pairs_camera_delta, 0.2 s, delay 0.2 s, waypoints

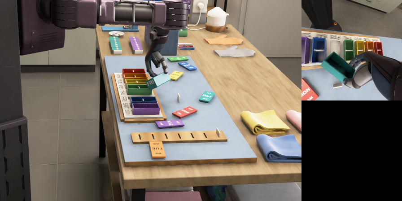R 34 -99 1828, 42 90 6, -71 29 64, 35, tips 13 16 104, 20 63 105, 5 63 105, -9 36 47, -18 35 43. Base. Camera 773, 5 -91 -41

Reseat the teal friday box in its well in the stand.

position x=-13 y=+6 z=-14 rotation rx=+3.2 ry=+5.7 rz=+7.9 grip=-14 thumb thumb_x=+1 thumb_y=+15 thumb_z=-3 index index_x=-1 index_y=-7 index_z=-1 middle middle_x=+0 middle_y=-8 middle_z=-2 ring ring_x=+1 ring_y=-1 ring_z=+1 little little_x=+0 little_y=+0 little_z=+0 | base forward=+0 left=+0 turn_left=+0.1
